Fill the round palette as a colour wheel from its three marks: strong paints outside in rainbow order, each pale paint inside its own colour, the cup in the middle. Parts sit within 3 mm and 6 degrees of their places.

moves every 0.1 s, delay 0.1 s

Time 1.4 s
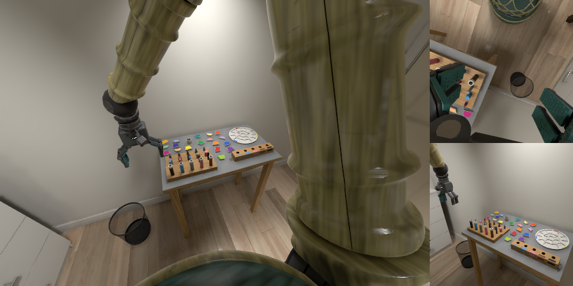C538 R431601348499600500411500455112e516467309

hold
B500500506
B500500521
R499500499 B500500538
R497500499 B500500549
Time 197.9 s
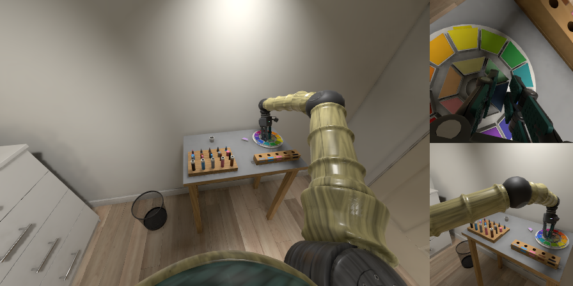C538 R595657461517592465423490437022e600557372

R499502498503500496500
R499502499501500499500
Re504503499
hold
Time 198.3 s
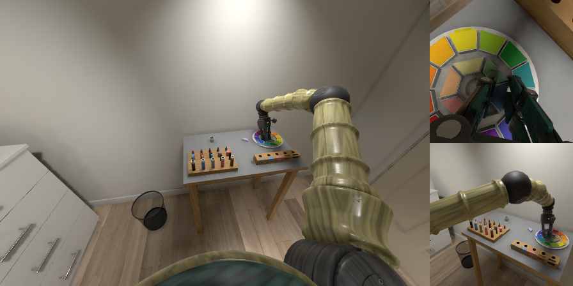C538 R594658461523593471422500437022e601552371

hold
R500501499500500500510
R500501499500500500505
hold
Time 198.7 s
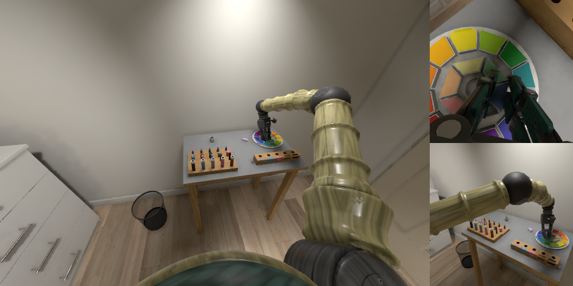C538 R594658461523593471422500437023e602553370

hold
R499499499
R500494499
R498487500
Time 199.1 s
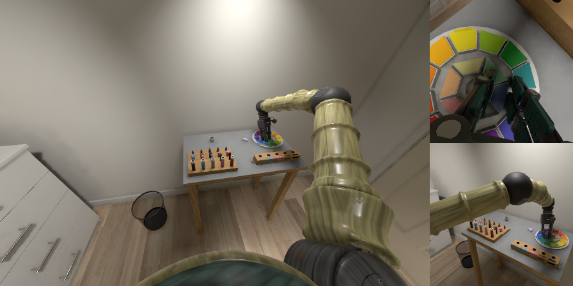C538 R594658460523593471422500437027e602553370

R490478501500497500500
R478473502500492500505
R462476505500486499500
R449483507500482499500e475488507
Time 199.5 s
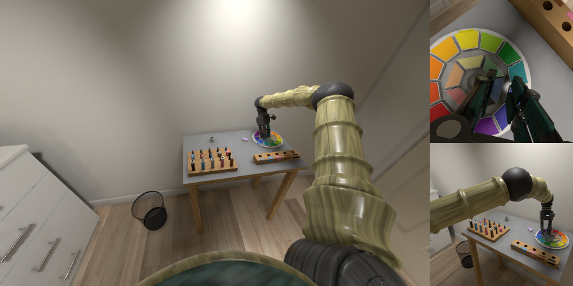C539 R589651461525593472426500433029e600548369

R444492507500481500500e473493509
R447500506500482500500e472498510
R458508505500486500500e475503510
R472514504500490500500e482507508
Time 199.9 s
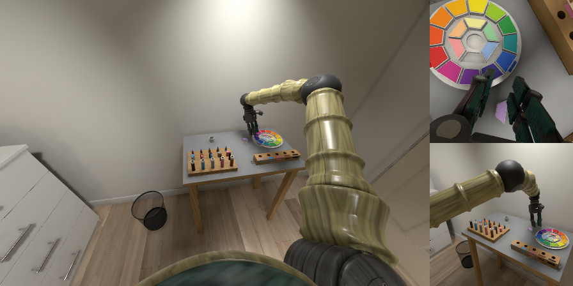C538 R567646464532593480447500415032e589544373

R486515503500494501500
R494511501
R497504499
R499499499500500500500
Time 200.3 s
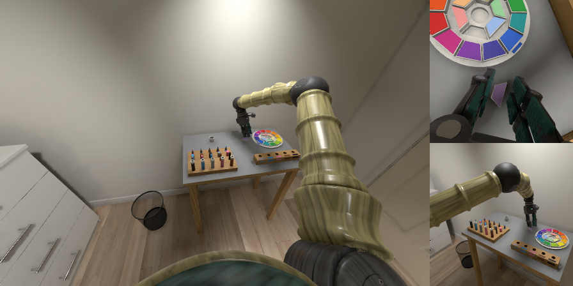C539 R559652465534593483456500410032e583547375

R500499500
hold
hold
hold
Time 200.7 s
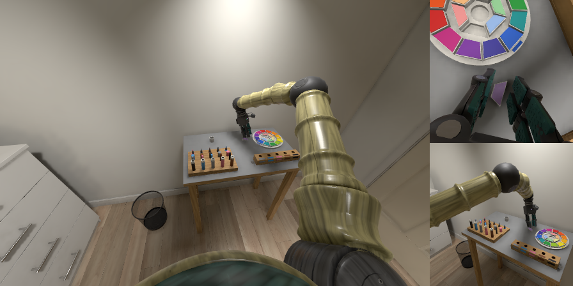C538 R559652465534593483456500410032e583547376

R501499499
hold
hold
hold
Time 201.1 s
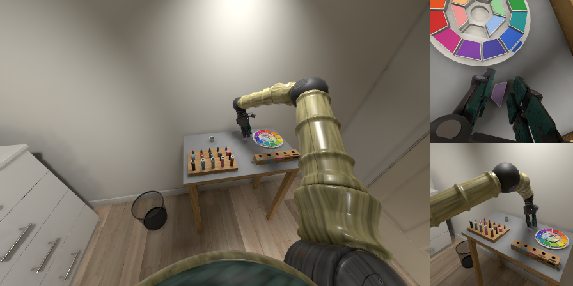C538 R559652465534593483456500410032e583547376

hold
R499507499
R499515498
R499517498
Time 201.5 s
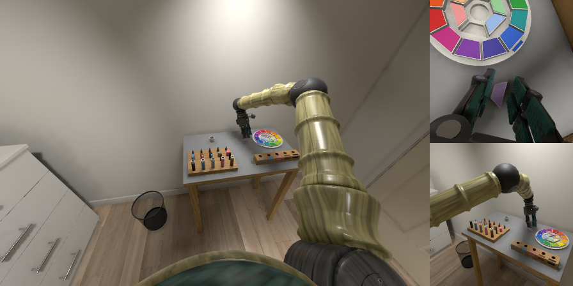C538 R559654465534593483456500410032e583547376

R499513499
R499506499
R499502499501500500482
hold
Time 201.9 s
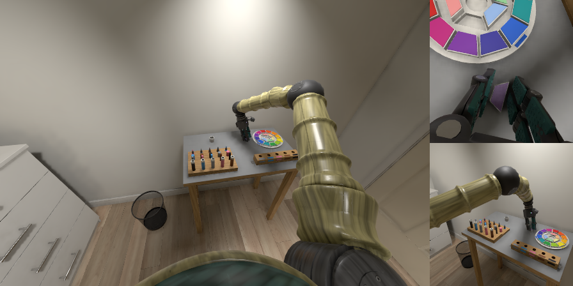C538 R559659465534593483456500410032e582550377

R500499500500500500500
hold
R499498500
R499492499
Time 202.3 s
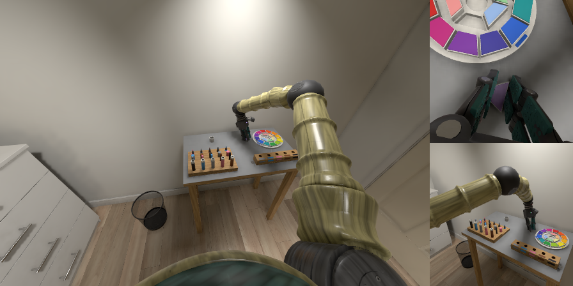C538 R559659465534593483456500410022e582550377

R501484499500502500500
R510477501499513501500e507498498
R519475502498525501500e509505499
R527480503497536502500
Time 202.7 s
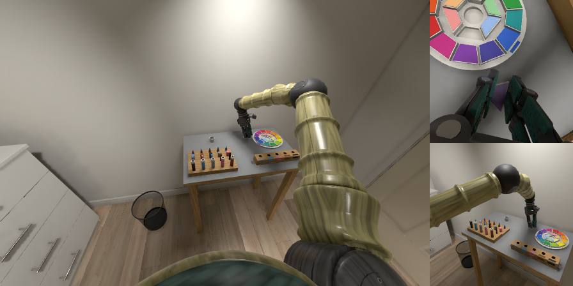C538 R562652466530593479444499417022e584549376

R532486504497542503500
R533491504497545503500
R534495504498545503500
R532499504499544504500e525521495
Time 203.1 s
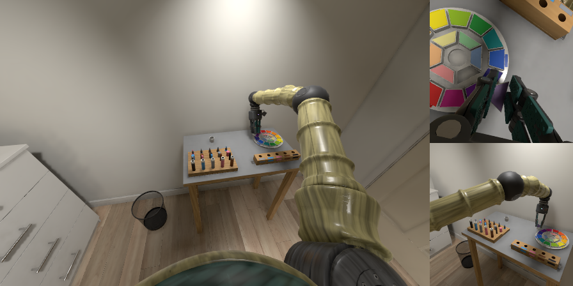C538 R576647467507592462406493466022e588555376

R531502504500542504500
R527506504501536503500
R520509503501528502500
R511510501500518502500
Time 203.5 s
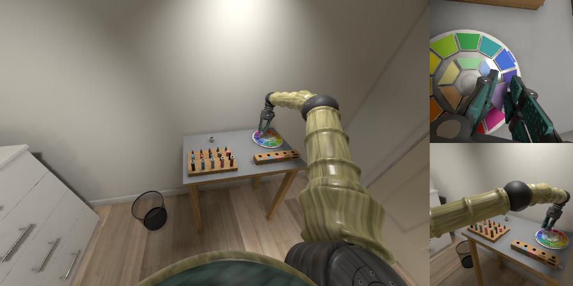C539 R588649469480592466404488524022e598562373

R504509499501509501500
R500504498
R498499498
hold
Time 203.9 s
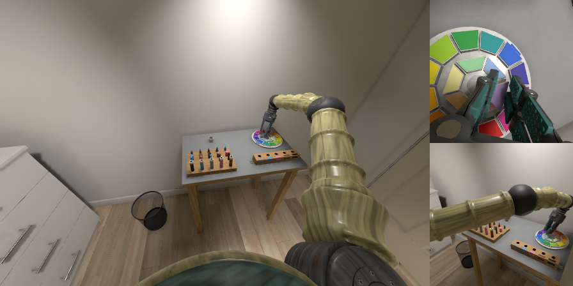C539 R589653468474592470408486536022e600563370

hold
hold
hold
R497499497
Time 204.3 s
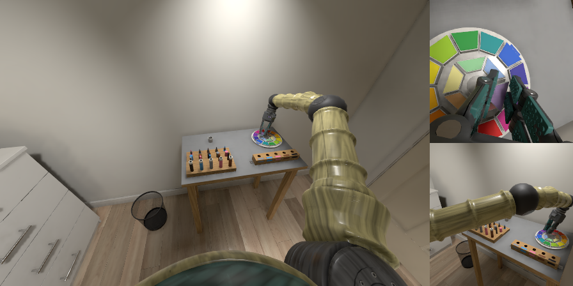C539 R587653468474592470407486535022e599562369

R497500497
hold
hold
R500501499
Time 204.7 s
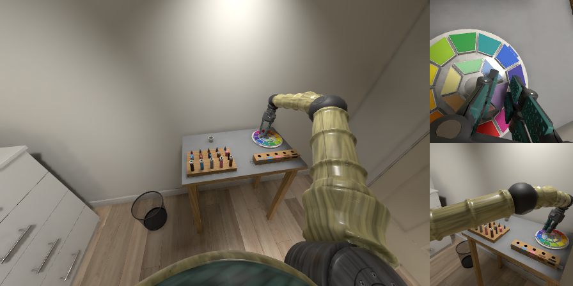C539 R588652468475592470407486535022e601561370

hold
R502503500
R503509500500501500500
R503513499
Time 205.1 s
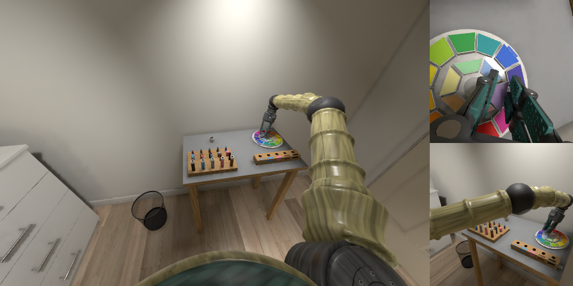C538 R590653469475592470408486535022e603563371

R503511500
R502507500
R501502499
R500500498499500498500
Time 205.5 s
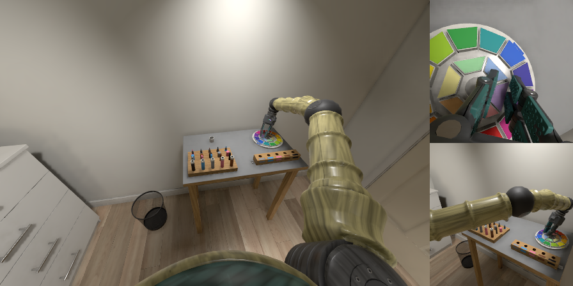C539 R591657469474592470408486536022e602566372

R498500499497501492500
R496501500496500488500
R496502500497500491500
R497501500499500496500
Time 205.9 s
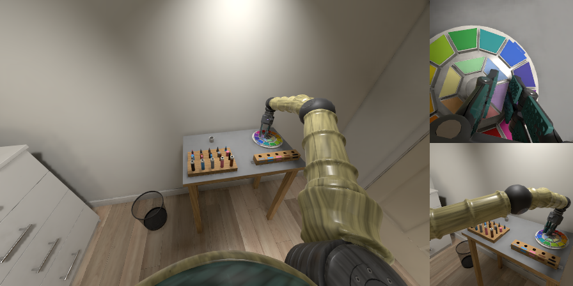C539 R590658469484593466407498537022e597565374

R499501499
hold
R501501500499500500500
hold
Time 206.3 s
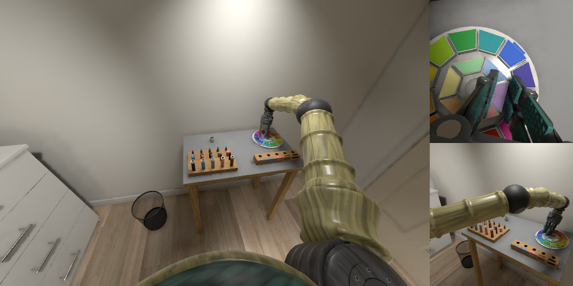C538 R590658469486593465407499537022e595566375

hold
R500501499500500500510
R500501499500500500505
hold
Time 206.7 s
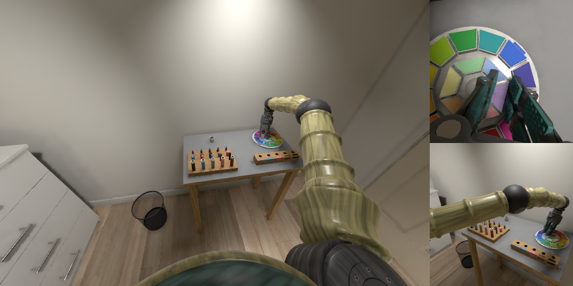C538 R591658469486593465407500537028e595566375

hold
R499498500
R499492500
R494484498500498500500
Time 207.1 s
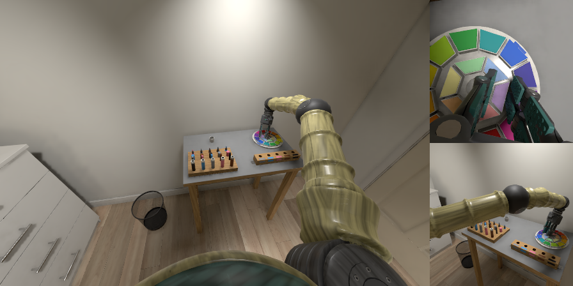C538 R591658469486593465407500537027e595566375

R480478495500490500500e499483499
R464477492500482500519e493478500
R450481487500475500500e488474500
R443485482500471499500e485474500
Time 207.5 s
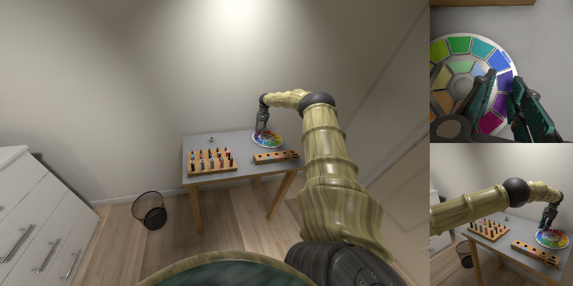C539 R579650467493593463402500518033e593559374

R440487479500469499500e482476501
R439490480500468500500e478480503
R439493484499468500500e473487505
R440496490499469500500e469492506
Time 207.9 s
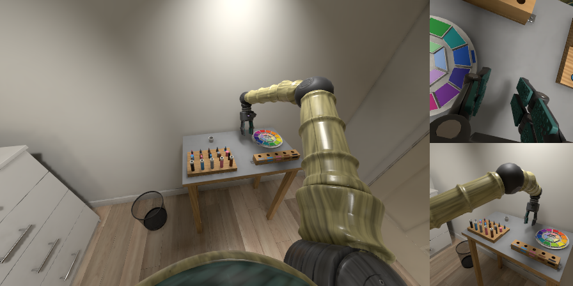C539 R553645459511593465404501471046e585547374

R441499496499470501500
R442500502500469501500
R442501507500470501500
R438500508500470500500e453504508
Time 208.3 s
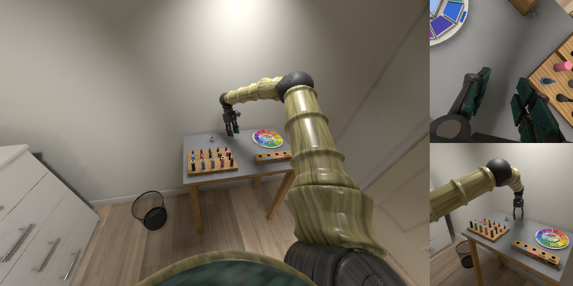C539 R528645458526593473428500431046e570543377

R439501507500471500500e456507506
R445504506500473500500e459507504
R455508504500477501500
R465509502501483501500
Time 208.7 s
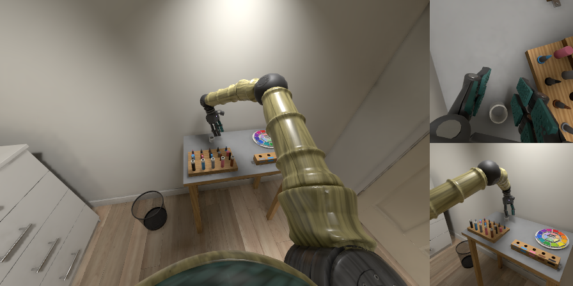C538 R504646461535592485463500407046e551546380

R479508500501490500500
R490507499501495500500
hold
R500501500
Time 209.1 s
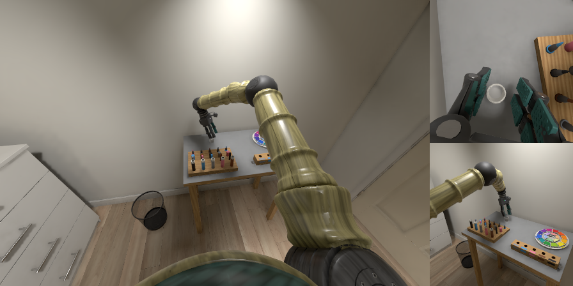C538 R496649462537593491476500403046e543548381

hold
hold
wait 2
R501499500
R502500501
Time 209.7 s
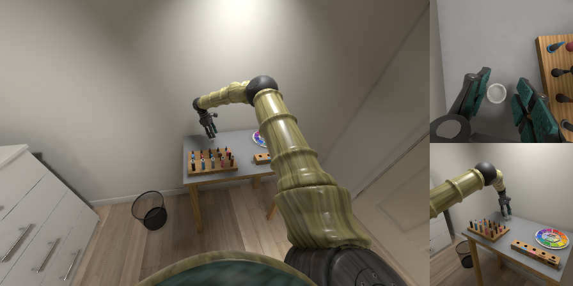C538 R496650462537593491476500403046e543548380

hold
hold
hold
R499506500
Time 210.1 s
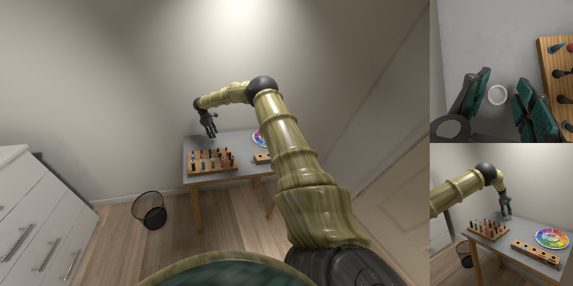C538 R496650462537593491476500403046e543548381

R499514500
R499516500
R499512499
R499507499
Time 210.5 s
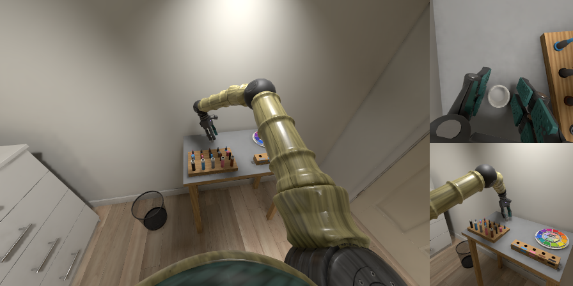C539 R496655462537593491476500403046e542550381

R500503499500500500482
hold
hold
hold
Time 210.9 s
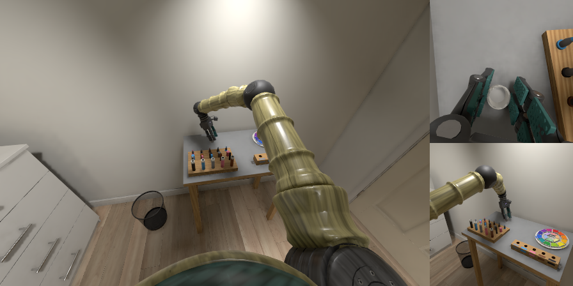C538 R496656462537593491476500403036e541551381

R499498500
R499492500
R503485500500500500490e508493498
R519480500
R537480500501500500500
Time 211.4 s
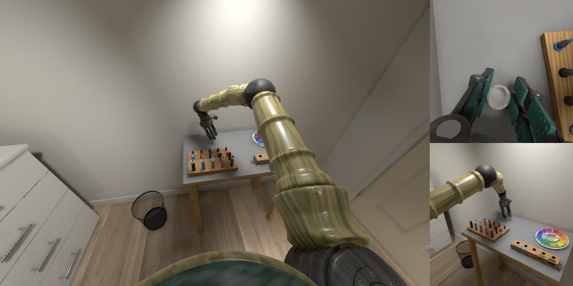C538 R497653462537593491476500403036e543550381

R553482502502500500500
R563487502502500500500e551484492
R567491502502500499500e552489491
R568493502e548491490
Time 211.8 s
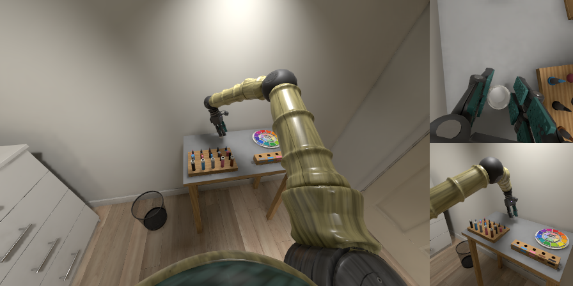C538 R518646463537593494476503403036e560542379

R567494502501500499500e546493489
R567495502502500499500e546495487
R567497502503500499500e544497486
R567498502e542499485
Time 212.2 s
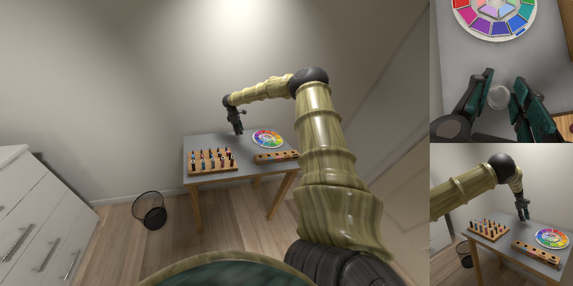C538 R547644464537593496476506403036e581539374

R567499502502500499500e541502485
R566500502502500499500e539504485
R565502502502500499500e536505485
R562505502502500499500e532508487
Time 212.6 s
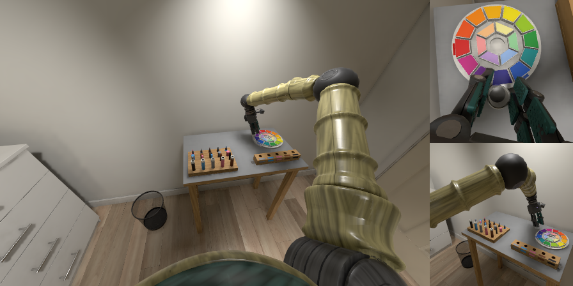C538 R576644466538593499476509403036e600539367

R552507502502500499500e526508489
R540508501502500499500e519508492
R525508500
R511508499
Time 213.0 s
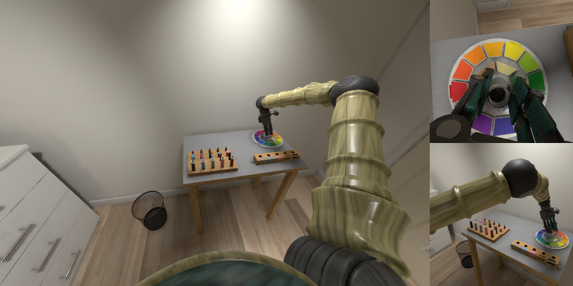C538 R600647467538592501476511404036e611543362

R502503499
R499500499
hold
hold
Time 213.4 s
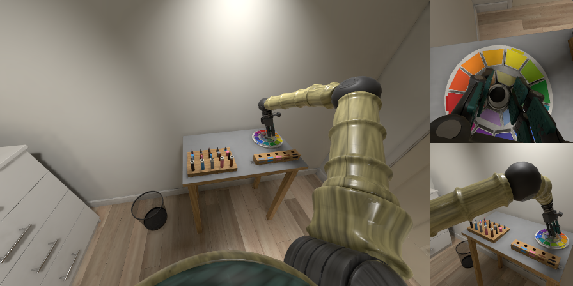C539 R602650466539592502476512404036e611544361

R498498499
hold
R499499499
R499500499
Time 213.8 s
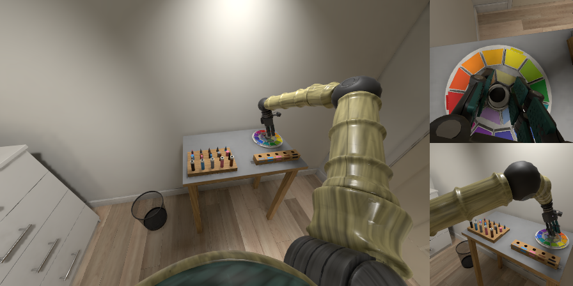C539 R602649466539592502476512404036e611544362

hold
hold
hold
hold
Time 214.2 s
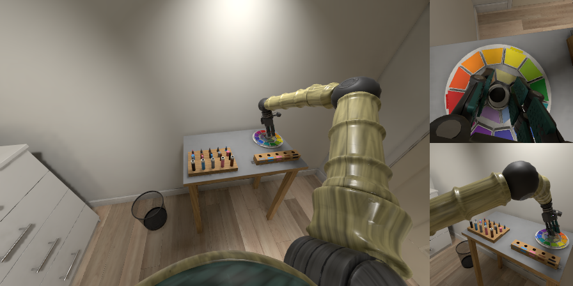C538 R603650467539592502476512404036e612544362

R497502500
R496507500
R497508500
R498505499
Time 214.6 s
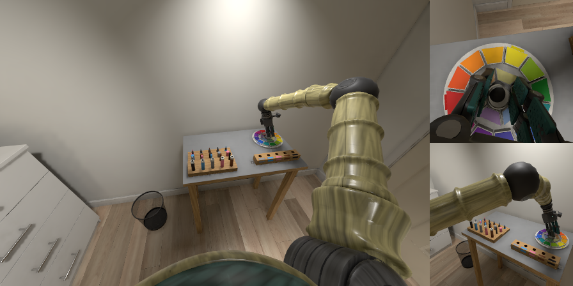C539 R602652467539592502476512404036e611545363

R499502498
R500502497
R500503501495500501500
R500504504490500503500
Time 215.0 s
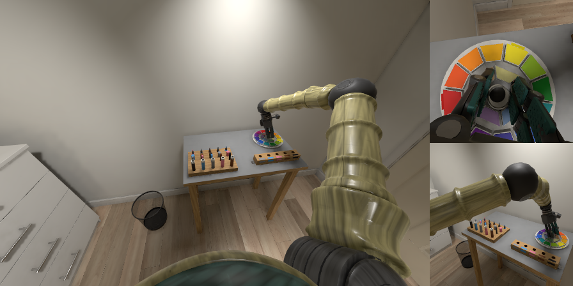C538 R602653467539592502476512404036e611545363

R500503504491500502500
R500501502496500500500
hold
R500500500500500500500
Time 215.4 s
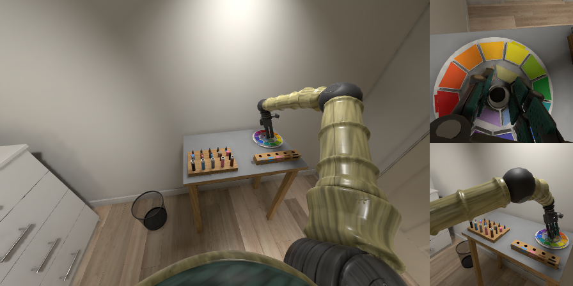C538 R602655468537593491476500403036e606549367

hold
hold
R500501499501500500510
R500501500501500500508
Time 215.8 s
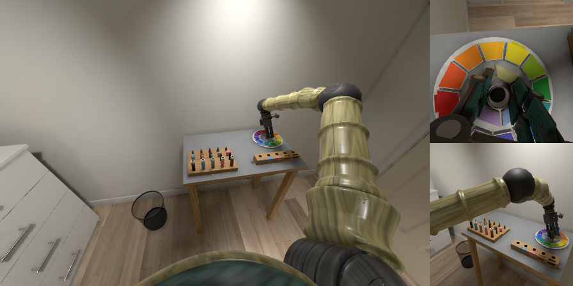C538 R602655468536593491476500403036e606550368

R500500500
hold
R499497499
R499492499
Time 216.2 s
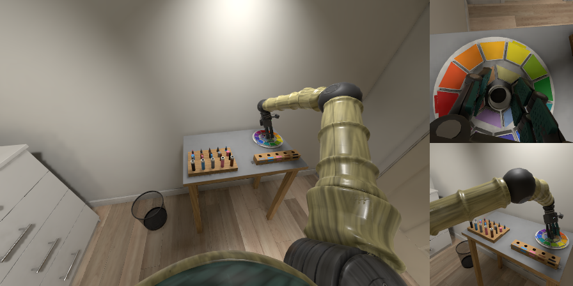C539 R602655468536593491476500403044e606550367

R499486499500500500540
R500474499500500500540e505490495
R500463499500500500540e507487493
R499454500500500500540e505482491
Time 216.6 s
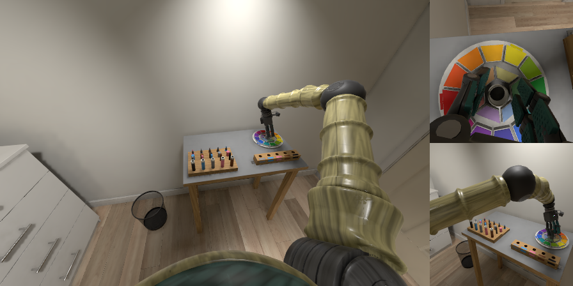C539 R602649468536593491476500403058e607547366

R499450499500500500531e504480491
R498454499e503483493
R499464499e501487495
R499477499499500499500e499492498
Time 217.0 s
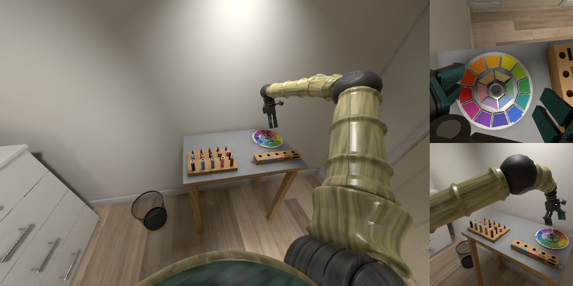C538 R602629468536593492476501403112e610539362

R499487500
R500495500
hold
hold
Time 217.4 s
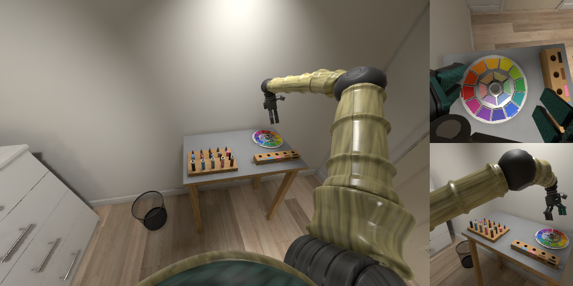C538 R602623468536593491476500403112e610537361

R499498499
hold
hold
hold
